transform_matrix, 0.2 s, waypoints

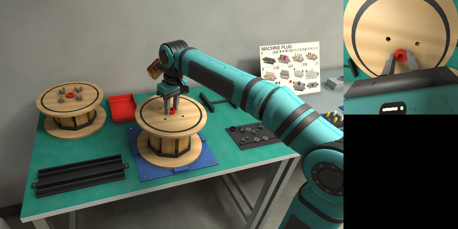R 617 -7 192, 0 0 -100, -4 100 0, 31. Camera 38 474 728, 61 -51 -60, -61 -79 5
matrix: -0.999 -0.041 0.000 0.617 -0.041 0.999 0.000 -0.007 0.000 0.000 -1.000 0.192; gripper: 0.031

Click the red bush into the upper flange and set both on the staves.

matrix: -0.999 -0.033 -0.001 0.617 -0.033 0.999 0.000 -0.007 0.001 0.000 -1.000 0.191; gripper: 0.022
